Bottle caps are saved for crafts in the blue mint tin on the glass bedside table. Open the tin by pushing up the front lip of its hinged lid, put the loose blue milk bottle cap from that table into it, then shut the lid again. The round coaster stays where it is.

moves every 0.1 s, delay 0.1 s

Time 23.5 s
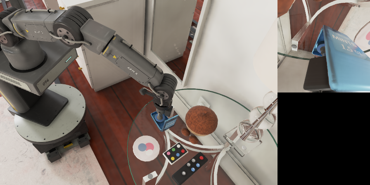C552 R524682356500600500458500409040e451593384

R500486500499500499500
R501469498496500498500
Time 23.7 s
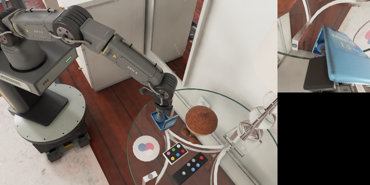C552 R524680356500600500458500409040e451593384

R502454496492500497500
R505450490491501496500
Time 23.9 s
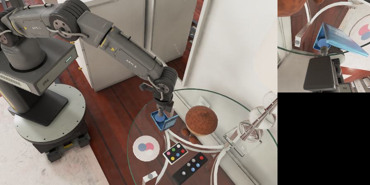C552 R525672356502600496458497409040e450588385

R510454482491500495500
R516470470490500495500
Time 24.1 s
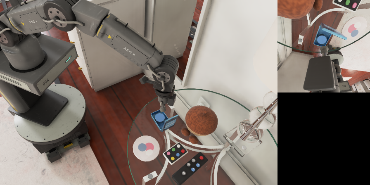C552 R526661353506599489458492410040e448581388

R519487463491500496500
R512501474495500498500
